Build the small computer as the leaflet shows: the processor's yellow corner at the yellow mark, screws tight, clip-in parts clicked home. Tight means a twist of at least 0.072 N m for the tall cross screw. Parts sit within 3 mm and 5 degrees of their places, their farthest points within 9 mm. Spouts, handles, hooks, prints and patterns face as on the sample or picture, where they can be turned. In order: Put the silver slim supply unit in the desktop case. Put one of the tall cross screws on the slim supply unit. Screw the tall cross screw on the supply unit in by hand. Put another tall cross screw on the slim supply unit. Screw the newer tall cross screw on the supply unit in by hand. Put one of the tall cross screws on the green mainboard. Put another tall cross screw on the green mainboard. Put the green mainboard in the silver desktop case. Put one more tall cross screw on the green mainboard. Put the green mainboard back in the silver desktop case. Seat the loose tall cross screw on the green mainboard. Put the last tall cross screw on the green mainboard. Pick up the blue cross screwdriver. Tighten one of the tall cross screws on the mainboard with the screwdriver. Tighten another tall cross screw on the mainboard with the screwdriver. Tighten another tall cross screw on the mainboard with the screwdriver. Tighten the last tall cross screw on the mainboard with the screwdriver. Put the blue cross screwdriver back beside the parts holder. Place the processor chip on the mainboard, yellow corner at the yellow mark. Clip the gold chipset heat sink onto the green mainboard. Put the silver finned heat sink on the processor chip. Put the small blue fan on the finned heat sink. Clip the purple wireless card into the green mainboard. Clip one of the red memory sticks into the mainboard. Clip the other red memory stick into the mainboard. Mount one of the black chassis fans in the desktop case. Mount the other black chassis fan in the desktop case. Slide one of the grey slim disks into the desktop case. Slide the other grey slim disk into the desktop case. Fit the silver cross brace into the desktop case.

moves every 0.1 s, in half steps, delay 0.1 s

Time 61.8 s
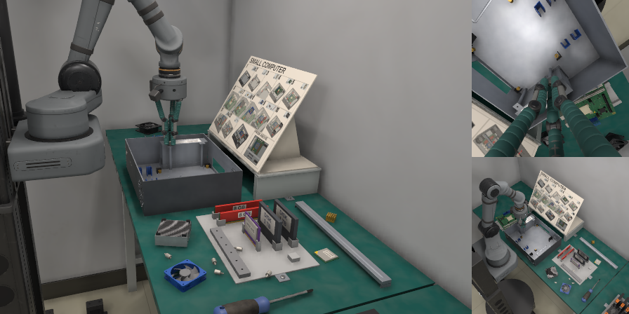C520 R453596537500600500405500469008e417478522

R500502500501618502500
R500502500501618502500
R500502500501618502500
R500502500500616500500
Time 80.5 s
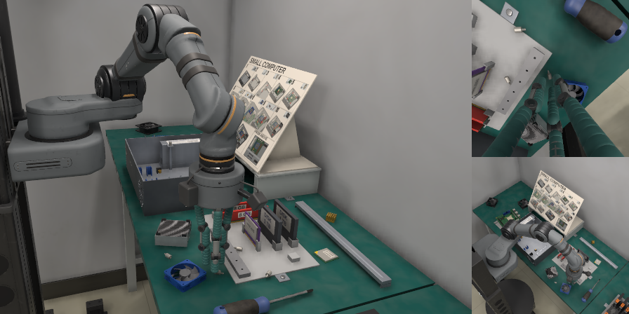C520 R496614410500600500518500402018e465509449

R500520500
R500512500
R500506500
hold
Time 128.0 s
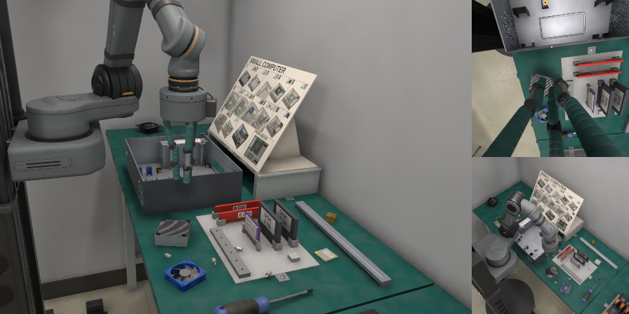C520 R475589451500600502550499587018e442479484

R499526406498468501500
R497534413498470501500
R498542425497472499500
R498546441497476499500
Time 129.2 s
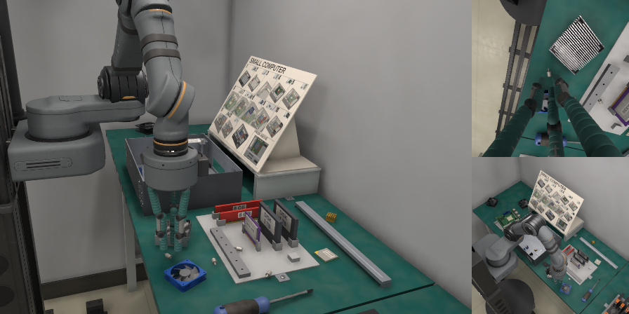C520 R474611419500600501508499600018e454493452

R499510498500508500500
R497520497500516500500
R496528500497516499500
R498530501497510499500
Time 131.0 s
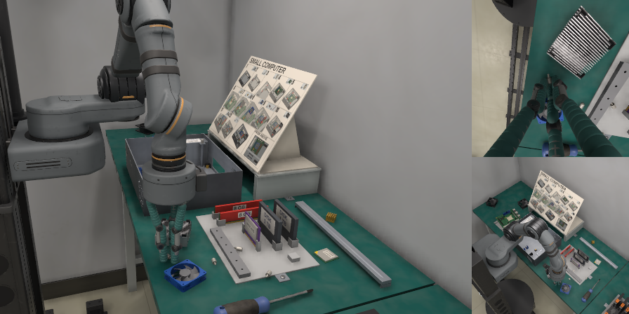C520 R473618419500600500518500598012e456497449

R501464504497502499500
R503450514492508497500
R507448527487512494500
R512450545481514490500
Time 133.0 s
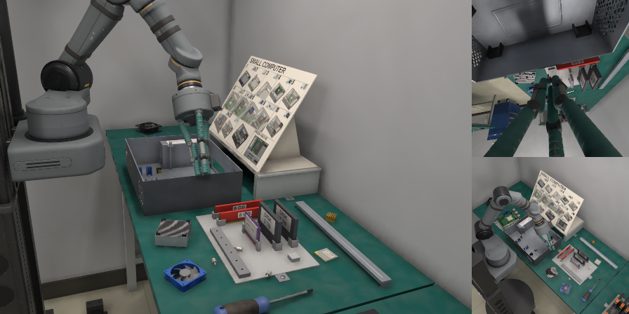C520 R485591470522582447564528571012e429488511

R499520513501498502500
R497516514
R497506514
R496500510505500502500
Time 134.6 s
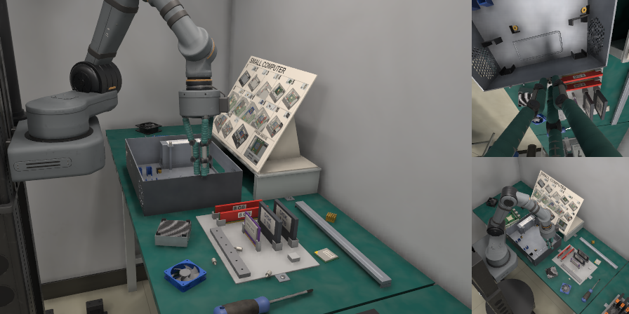C520 R484593474507599484561508579012e437482501

R501480497500498500500
R500472504500496500500
R496468521501492502500
R488476550501484504500
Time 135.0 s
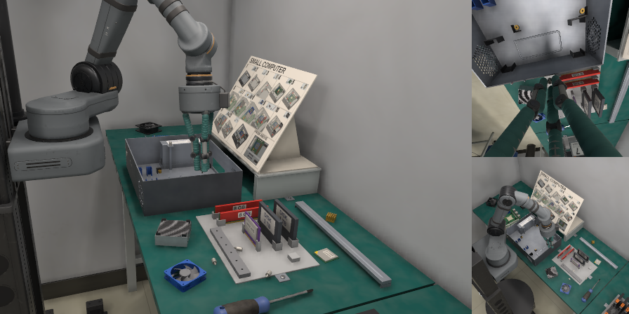C520 R484589475507599485560508580012e435481502

R481486581502474506500
R473494606503466507500
R471500620504462509500
R471502626506460509500
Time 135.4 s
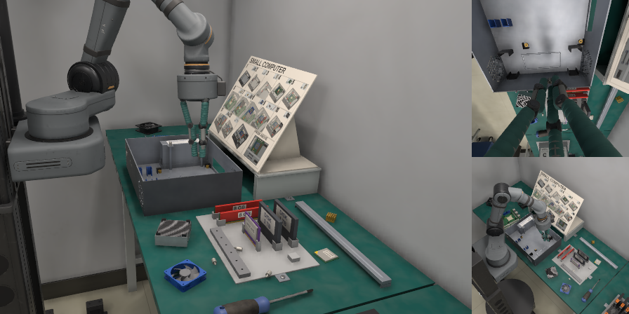C520 R480586490506599487545509589012e428479509

R469502627506460509500
R469502627507460506500
R469504627507460506500
R470502629507460506500e484512541
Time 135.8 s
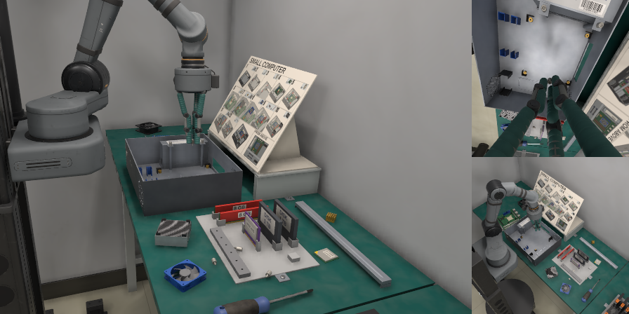C520 R473586517503600491516509598012e423479517

R470502629509460505500
R467502627509460505500
R470506624508460503500
R476514611508464503500
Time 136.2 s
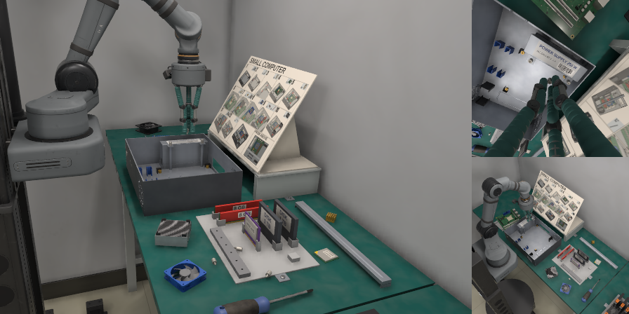C520 R466586544501600495486505599012e420481526

R479522593508470503500
R485536560505480502500
R494552533504490500500
R499570513504496499500
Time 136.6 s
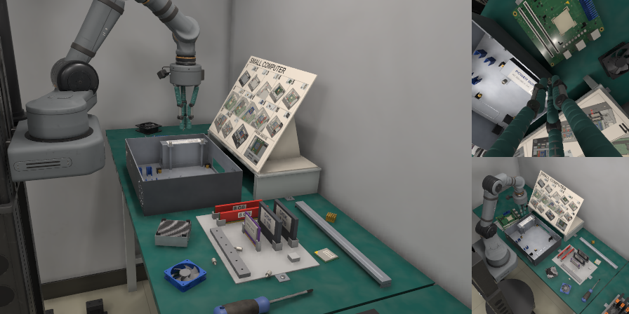C520 R461591563500600498464501593012e422485535

R503578501502498499500
R501568497
R502550499502500499500
R502526499
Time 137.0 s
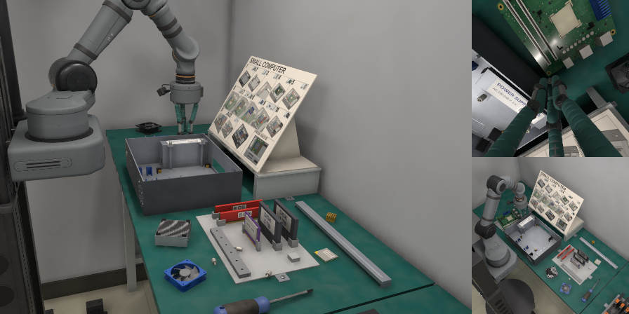C520 R460606565499600499462501593012e428491540

hold
hold
hold
R497506499
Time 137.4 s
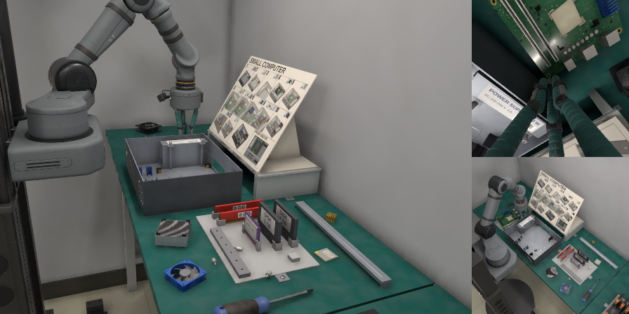C520 R461609565500600500462500592012e429492541

R497512497
R497512497
R499510498
R497508499
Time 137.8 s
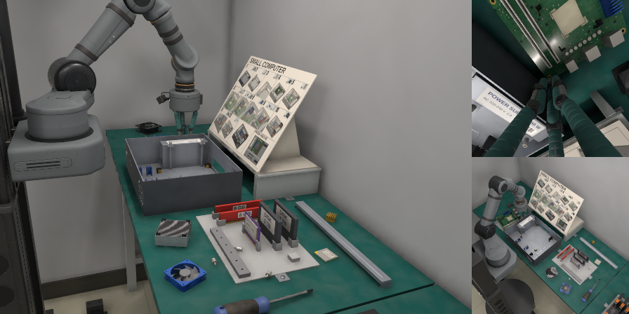C520 R460611564500600500462500592012e430493541

R498506501
hold
hold
hold
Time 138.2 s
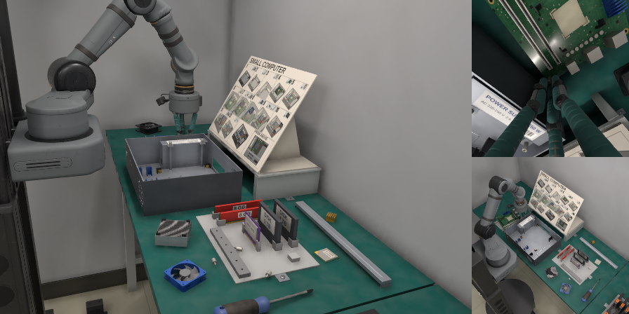C520 R460612564500600500462500593012e430494542

R502502499
hold
R500502500
hold
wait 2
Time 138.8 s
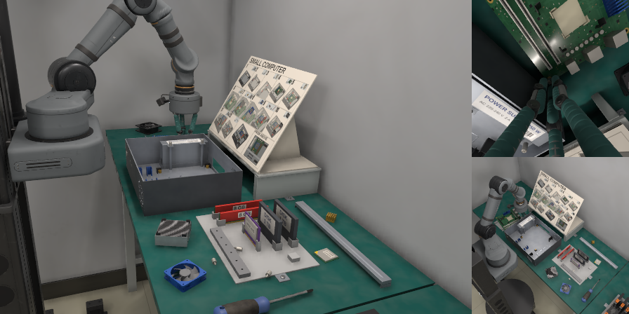C520 R460613564500600500462500593012e431494542

hold
R500502500
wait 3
R500502500
hold
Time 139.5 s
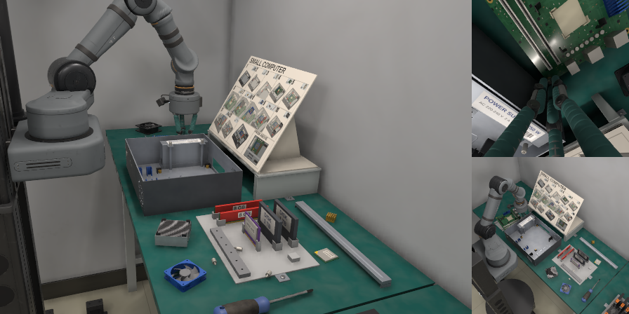C520 R460613564500600500462500592012e431494542

R500502500
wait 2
R500502500
R500504500500500500504
R500504500
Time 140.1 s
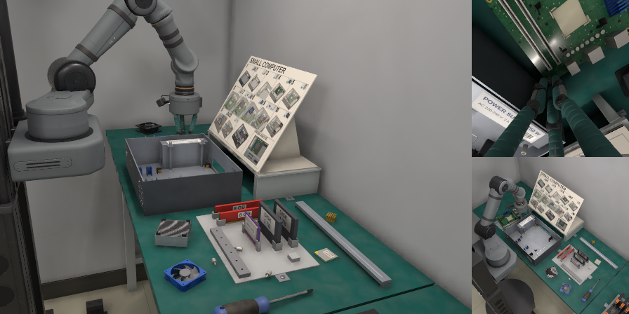C520 R460614564500600500462500592012e431494542

hold
hold
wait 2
R500484500
R500466500
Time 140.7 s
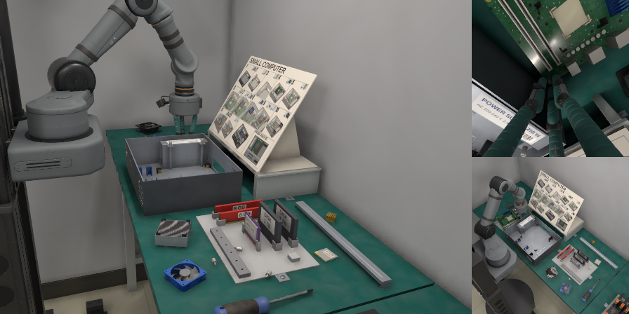C520 R460614564500600500462500593016e431495542

R499446498500498500500
R500434500502496499503
R500422500502492499500
R502418495500492500500
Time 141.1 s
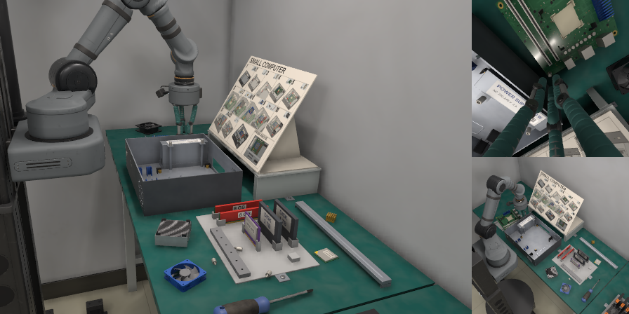C520 R460604564500600501461499592017e426489539

R508432477500492500500e470476469
R519454456502490499500
R529472428501486497500
R542486401501484497500
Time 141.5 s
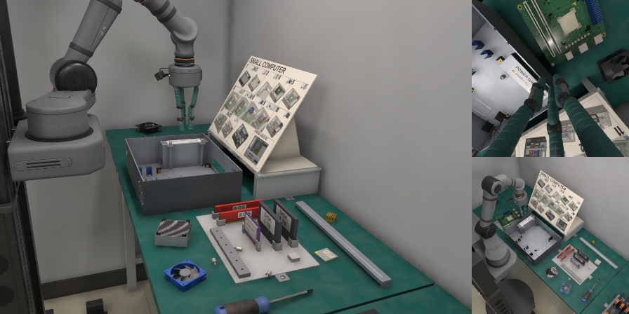C520 R462589560501600502454499589019e420483532

R549494386501482497500
R550498377501482497500
R551500374500480496500
R552500373500480496500
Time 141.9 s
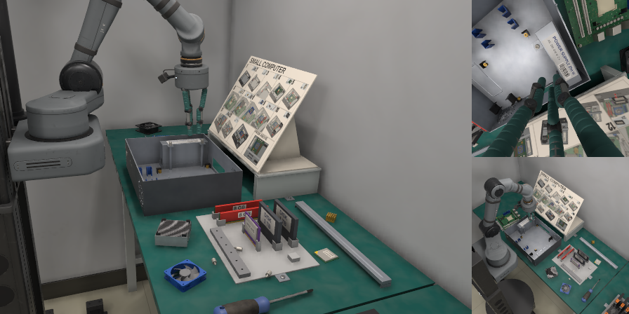C520 R471587537503600504444498583019e423480521

R552498373499480496500
R552498371499480496500
R550500372499480496500
R550500372500482496500
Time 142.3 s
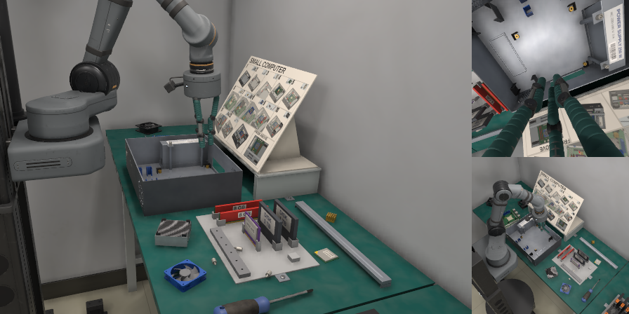C520 R483587510505600506432499573019e432479510

R551500374500480496500
R551500374500480496500e554518435
R551500374499480496500
R549498375498480494500
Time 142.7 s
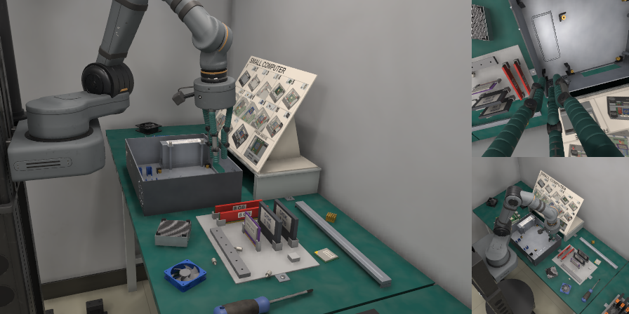C520 R494587483507599509422500563019e444481496

R551498374500480494500
R551500376500482494500
R551502376500482494500
R550504378500482494500
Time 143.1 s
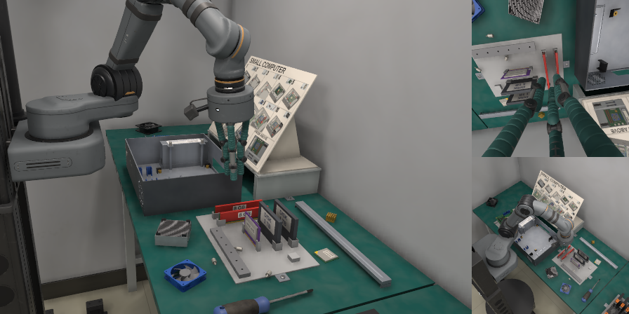C520 R505587456508599510414502551019e457486479

R547508386500482494500
R542514395500484494500
R538520407500484494500
R535526417500484494500
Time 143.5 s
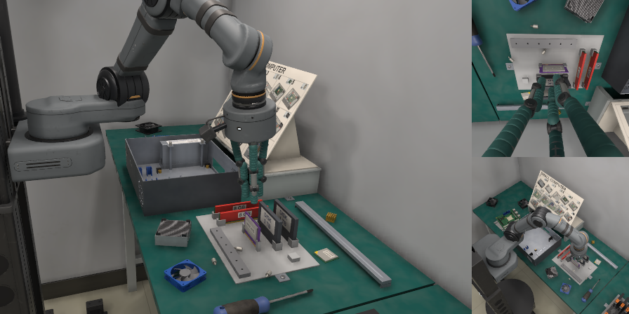C520 R515588432510599512408504540019e467494459

R533536426500486494500
R528544437500488494500
R521556451498488494500e521552457
R517564463498490494500e517550467
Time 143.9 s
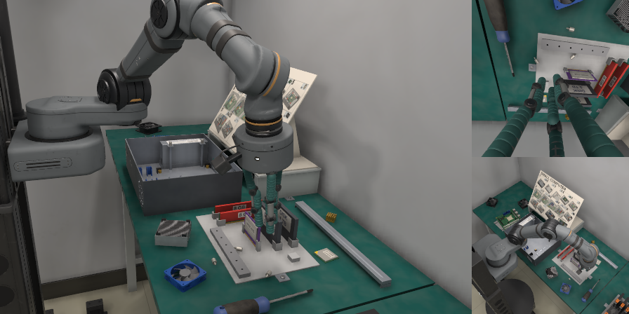C520 R522596415511598514405507529019e474503443

R511560480498492494500
R507548491499494496500
R502526499
R501508502
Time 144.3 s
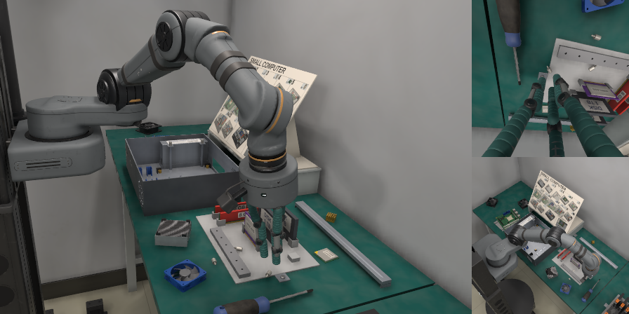C520 R524608409513598515403509523019e478512437

hold
hold
R501514502
R499528503
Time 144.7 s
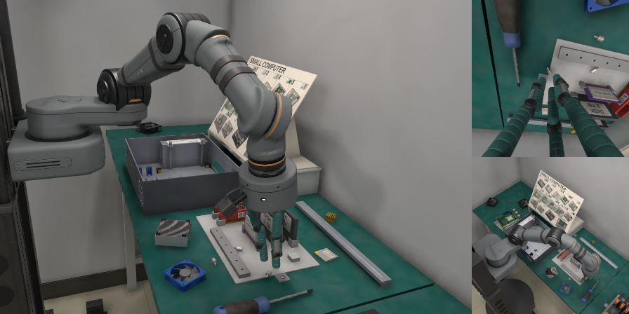C520 R524609409513598514403510523019e478512437

R499532503500502500500
R501528502
R501522502
R500516500
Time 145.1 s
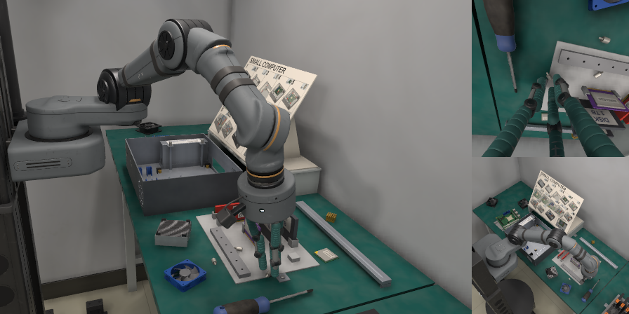C520 R524615410513598514403510523019e478515437

hold
hold
R499504498500500500491
R499502498
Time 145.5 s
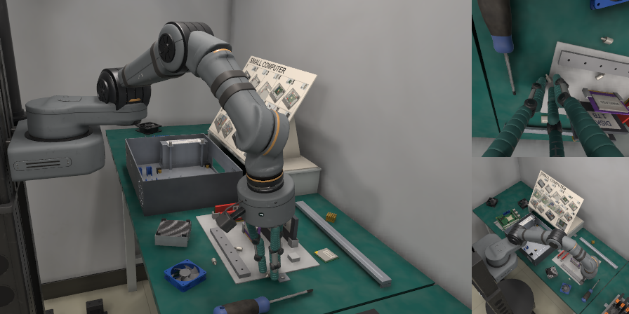C520 R524616410513598514403510524019e479516436

hold
hold
R502500499
hold
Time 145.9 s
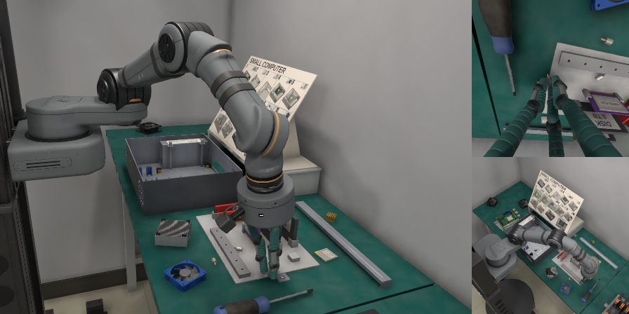C520 R524616410513598514403510524012e479516436

hold
R500484500498502501500
R499466503498506501500
R494452511494520500500
R485452521491534499500
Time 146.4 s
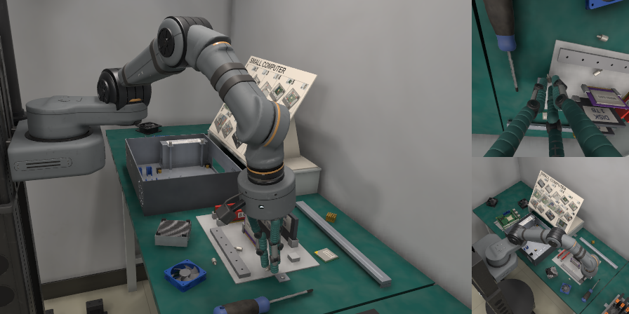C520 R524612410514598512404510527012e478514438

R476454538488546498500
R467462552486556497500
R458470567484564493500
R452476573484570491500
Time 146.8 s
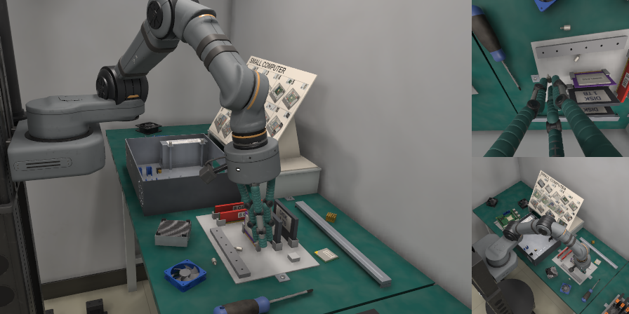C520 R518603419519598497420517558012e470503453

R452480573485568489500
R455486570487562488500e439474600
R457490565488556486500
R462490561490550485500
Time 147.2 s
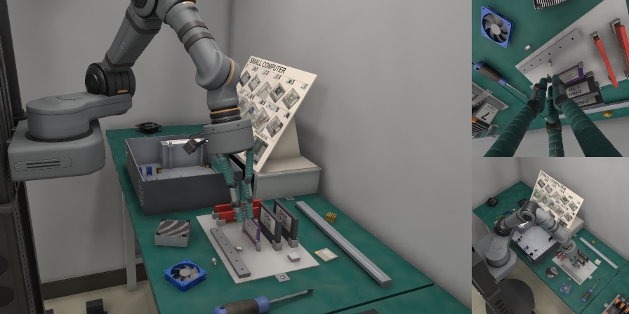C520 R508599434522595477458531585012e457494477

R465490557491546484500
R464492555491546484500
R464490555492546480500
R463488558491548478500
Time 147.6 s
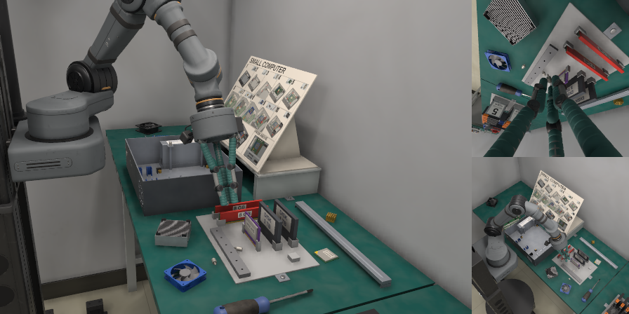C520 R501597446524589463493540591012e445492491

R460488561490550474500
R458488567490552470500
R457488569488552466500
R457488569490552463500e471506557
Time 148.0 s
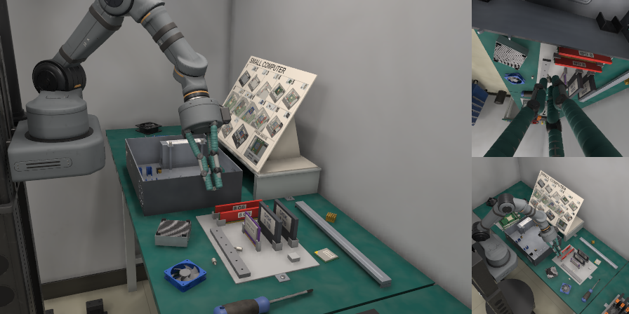C520 R492594460527581448534543584012e431494502

R464488560491544467500e487500555
R475492545492532475500e494498543
R483496528496518484500e500502528
R491498510500508494500
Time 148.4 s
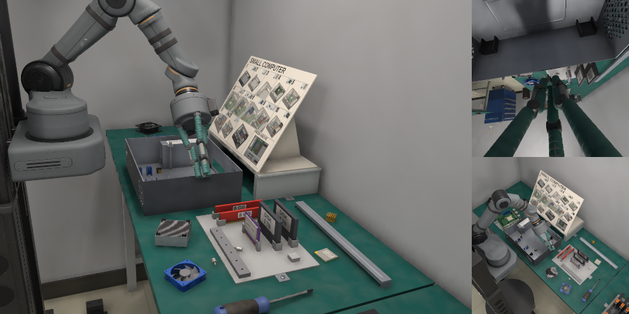C520 R485592471528571435564536568012e426495513

hold
R500502500
hold
hold
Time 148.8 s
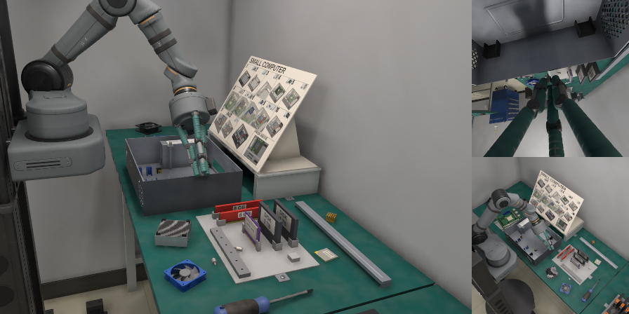C520 R484592471527571435566535566012e426495514

R501510504
R503516507
R503510512e513502510
R500500511503500501500e507490508
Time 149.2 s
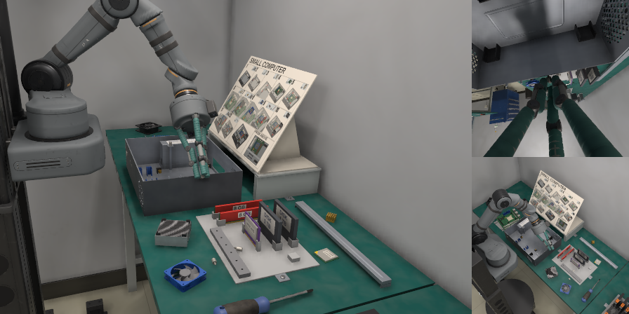C520 R484594472527571435566535566012e428496515

R499496507513500506500
R498498505523500510500
R497496503536502516500
R497498503549502519500
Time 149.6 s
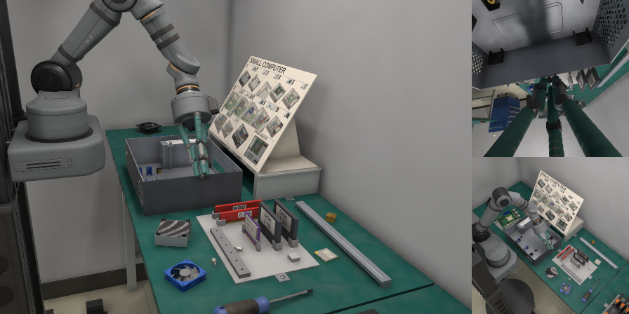C520 R484593474523579444564531570012e428492514

R501498504553500520500
R502500506549498519500
R502498506538498513500
R501500504527500508500
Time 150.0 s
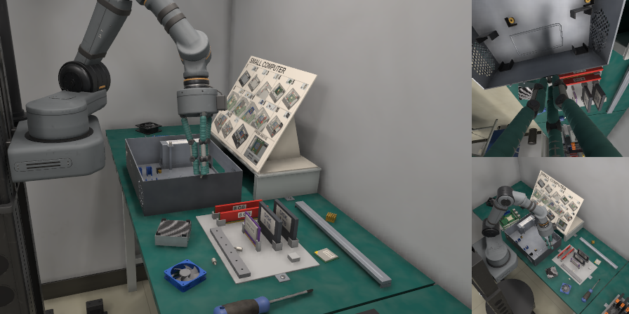C520 R484593474510596475561514578012e433484506

R499500503515500505500
hold
hold
hold
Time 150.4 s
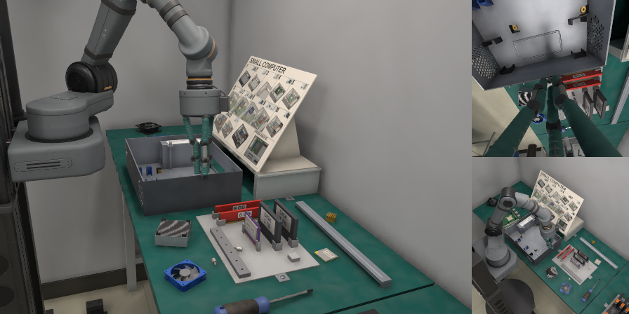C520 R484593474507598484561509579012e436484502

R498494501497500499500
R499488498492500497500
R500488494482500492500
R503492490472500490500
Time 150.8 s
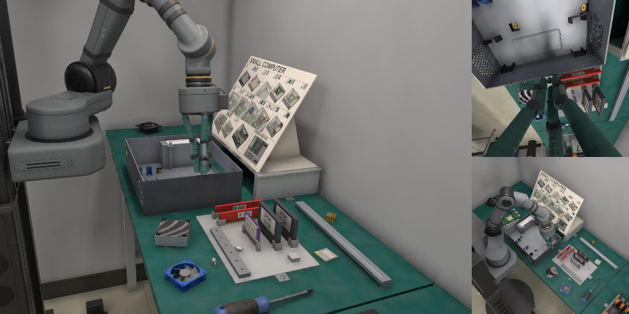C520 R484591474509598480561511578012e434483503

R503496492472500490500
R504498494479500491500
R502498495487500494500
hold
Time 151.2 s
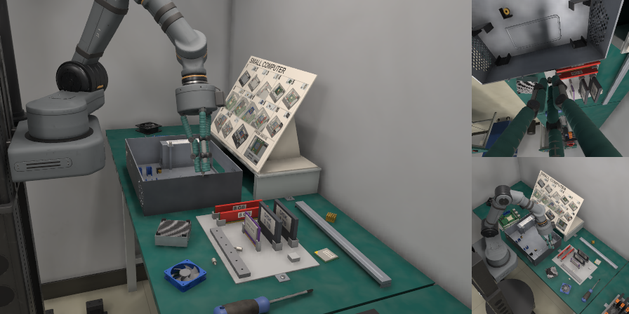C520 R485590473516592464562520576012e430483507

hold
hold
R500512500
R500522500
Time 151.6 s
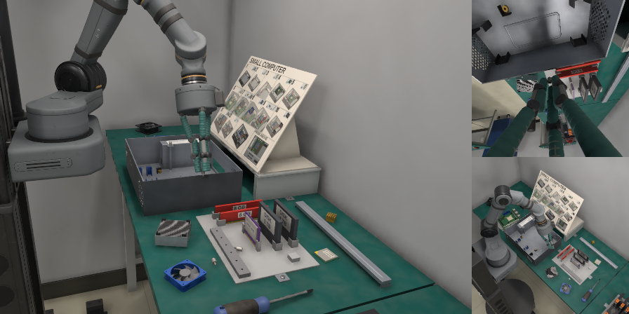C520 R485590472516591462562520576012e430484508

R498520501505500502500
R497510503513500506500
R498502505521500509500
R499498507526500511500
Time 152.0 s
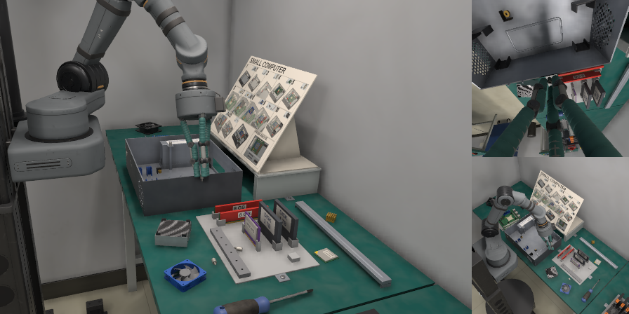C520 R484594473513594468562518577012e433484506

R497498510525500509500
R498498512520498507500
hold
hold
